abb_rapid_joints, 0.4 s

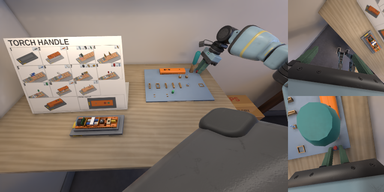R joints 109 80 -74 63 105 -84 -76, 489 -640 26, 16 26 -95, 84 -54 0, 20. L joints 156 54 -91 103 114 -109 53, 469 289 265, 0 0 -100, 0 -100 0, 110. Torso joints 275. Base. Head -34 48. Camera 218 -44 413, 55 -38 -74, -56 -83 0
T_ROB_R: MoveAbsJ [108.6,80.0,-73.9,63.1,105.1,-84.0,-75.9], vmax, fine, tool0;
T_ROB_R: g_MoveTo 20.3;
T_ROB_L: MoveAbsJ [156.0,53.7,-90.8,103.2,114.1,-108.7,53.4], vmax, fine, tool0;
T_ROB_L: g_MoveTo 110.0;
Set_torso [274.6];
Set_base [0.0,0.0,0.0];
Set_head [-34.3,48.1];

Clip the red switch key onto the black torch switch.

T_ROB_R: MoveAbsJ [109.1,80.0,-73.5,63.2,104.7,-84.7,-75.6], vmax, fine, tool0;
T_ROB_R: g_MoveTo 0.0;
Set_base [0.1,0.0,0.0];
